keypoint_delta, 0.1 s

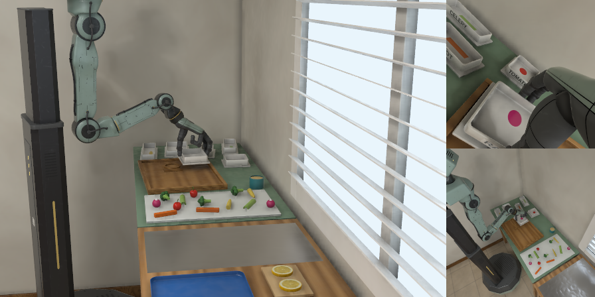R -131 670 2554, 0 100 -1, 98 0 22, 97, tips 20 -1 149, 31 115 150, 8 115 150, -14 52 67. Base. Camera 743, 0 25 97, 100 0 0

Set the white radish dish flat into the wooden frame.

R500500500514501504485501498t500517501i500493501m500491500r500500500
